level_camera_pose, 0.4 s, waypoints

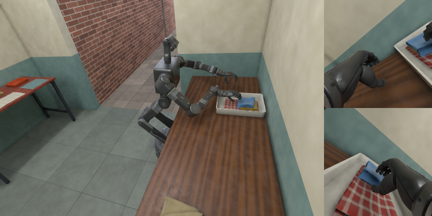R 543 926 1304, 62 77 -16, 73 -64 -24, 44, tips 15 17 125, 21 76 125, 4 77 125, -13 77 122, -28 79 109. L 568 873 1522, 46 87 -20, -82 50 27, 59, tips 15 -10 125, 21 -84 126, 4 -84 126, -13 -84 122, -27 -86 109. Base. Camera 986, -8 58 81, 99 13 0
R636732576562577484573436476044t500500500i500500500m500500500r500500500l500500500 L642718630546587480418550527059t500500500i500500500m500500500r500500500l500500500 B500500500

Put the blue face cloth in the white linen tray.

R636731578562577484573436476044i500499500
